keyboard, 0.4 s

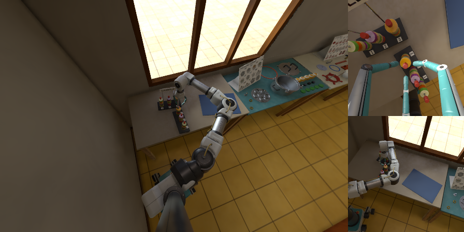R 45 912 612, 0 100 0, 72 0 -69, 48, tips 0 -31 199, 26 15 199, -26 15 199. Base. Camera 1092, 0 88 48, 100 0 0

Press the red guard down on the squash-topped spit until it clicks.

> d28 r43 w18 z22 thumb 0 -4 -1 index 4 3 0 middle -4 2 0
